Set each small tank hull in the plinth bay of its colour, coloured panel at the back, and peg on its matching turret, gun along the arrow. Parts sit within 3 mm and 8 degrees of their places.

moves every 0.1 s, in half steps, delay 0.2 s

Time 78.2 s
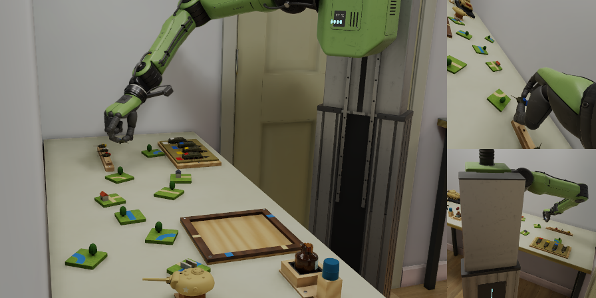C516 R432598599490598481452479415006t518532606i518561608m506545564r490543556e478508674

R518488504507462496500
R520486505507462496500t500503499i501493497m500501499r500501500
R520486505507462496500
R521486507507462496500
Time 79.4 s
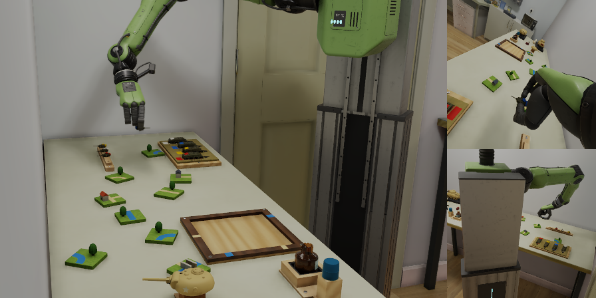C516 R445589603510599496529493404007t518531607i518561608m506545563r490543556e467489655

R504498501501494499500
hold
hold
B499500500
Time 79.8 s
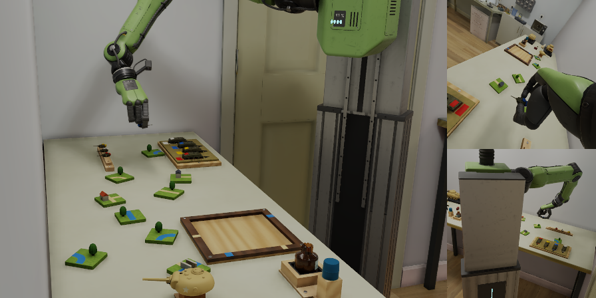C516 R446588603512599498538494408007t518531607i518561608m506545563r490543556e466488652

B492500498
B478500494
B462500490
B450500488
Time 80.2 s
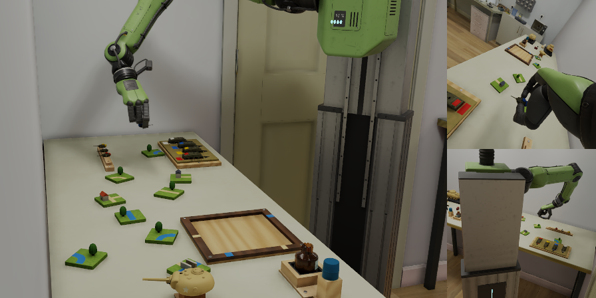C516 R447588605512599499537494407007t518531607i518561608m506545563r490543556e467488653

B444501485
B442501484
B445500486
B454500489
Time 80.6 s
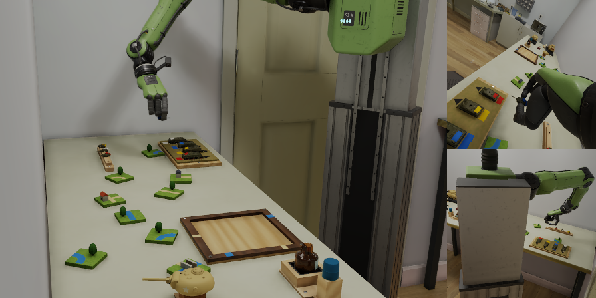C516 R458588631512599498533494406007t518531607i518561608m506545563r490543556e479488675

B466500489
B481500493
hold
hold
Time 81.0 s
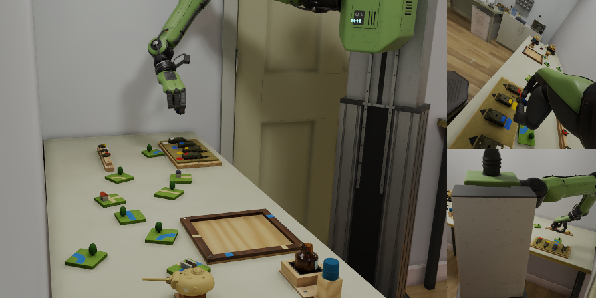C516 R469588651512599497530493405007t518531607i518561608m506545563r490543556e492488696

hold
hold
hold
hold
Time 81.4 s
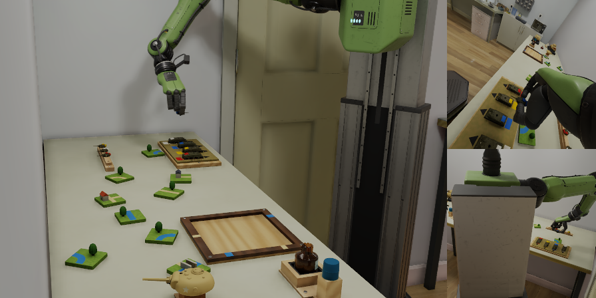C516 R468588650512599497530494405007t518531607i518561608m506545563r490543556e493488697

hold
hold
hold
hold
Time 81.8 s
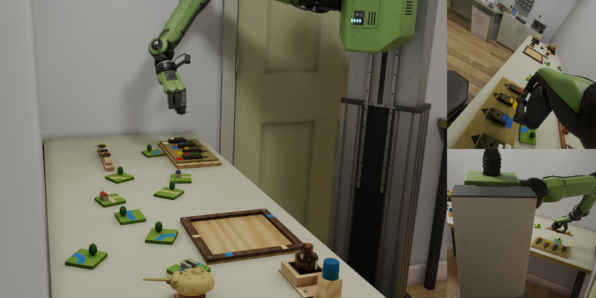C516 R469588650512599497530494405007t518531607i518561608m506545563r490543556e493488697

hold
R500510500e500510500
R500526500e500526500
R500542500e500540500
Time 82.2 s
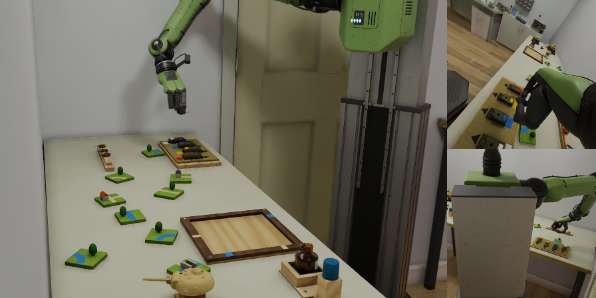C516 R469588651512599497530494405007t518531607i518561608m506545563r490543556e493488698

R499550499e500546500
R499552499e500546500
R499546499e500546500
R500532497e500536500
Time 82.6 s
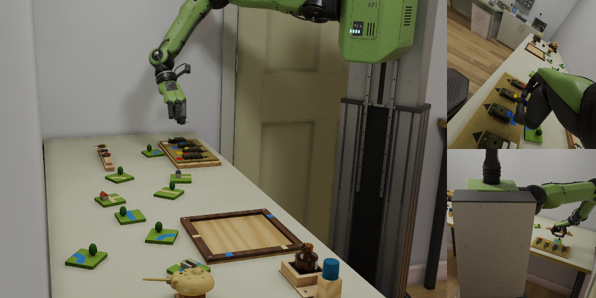C516 R469597651512599497529494405007t518531607i518561608m506545563r490543556e493495698

hold
hold
R501498501t499504497i501495497
hold
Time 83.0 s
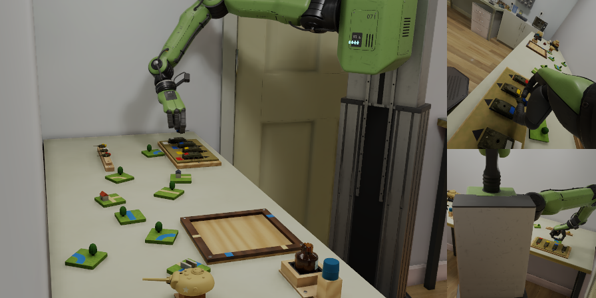C516 R468603650512599497530494405007t518531607i518561608m506545563r490543556e493503697

hold
R507506504
R516512509500498497500
R523518514
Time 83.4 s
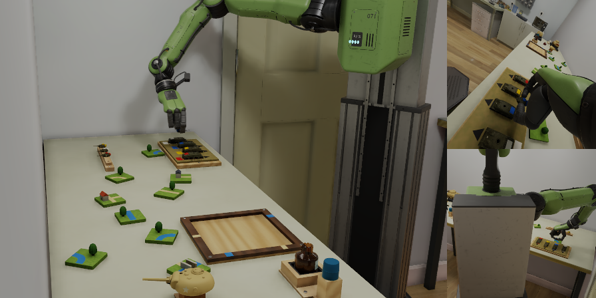C516 R469603651512599497530494405007t518532606i518561608m506545563r490543556e493503697

R527524515
R522526512501500501500
R511520505503500506500
R504514501503500506500
